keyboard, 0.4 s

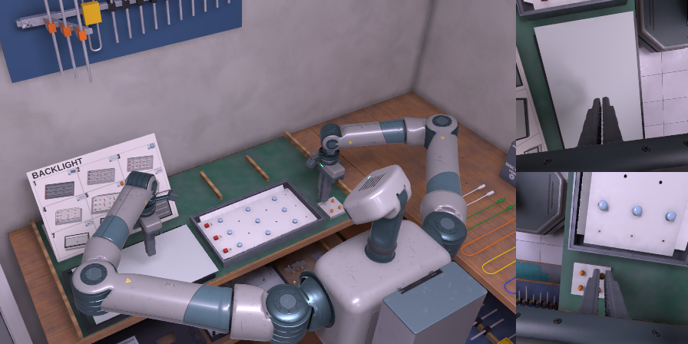R 259 1325 1463, 0 100 0, -52 0 85, 9. L -293 1265 1146, 0 100 0, 52 0 -85, 4. Base. Camera 1393, 1 64 77, 100 -2 0

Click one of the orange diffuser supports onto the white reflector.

R> a79 s39 x9 L> z3
